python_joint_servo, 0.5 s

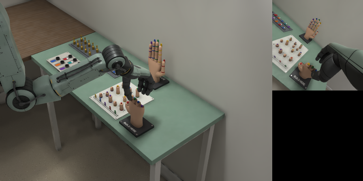R joints 9 0 113 18 -80 -31, 548 1 170, 1 -3 -100, 92 39 0, 46, tips 19 24 148, 27 89 150, 5 88 149, -17 89 146. Torso joints 760. Base. Camera 74 -1067 1066, 32 73 -60, 91 -41 0
arm.servo_j([0.161, -0.008, 1.976, 0.309, -1.396, -0.535])
arm.gripper.move(0.046)
arm.move_thumb(0.019, 0.024, 0.148)
arm.move_index(0.027, 0.089, 0.150)
arm.move_middle(0.005, 0.088, 0.149)
arm.move_ring(-0.017, 0.089, 0.146)
torso.move(0.760)
base.move(0.000, 0.000, 0.000)

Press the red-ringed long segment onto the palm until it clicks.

arm.servo_j([0.161, 0.002, 1.999, 0.307, -1.432, -0.524])
arm.gripper.move(0.051)
arm.move_thumb(0.019, 0.014, 0.150)
arm.move_index(0.025, 0.100, 0.151)
arm.move_middle(0.005, 0.076, 0.141)
arm.move_ring(-0.016, 0.080, 0.141)
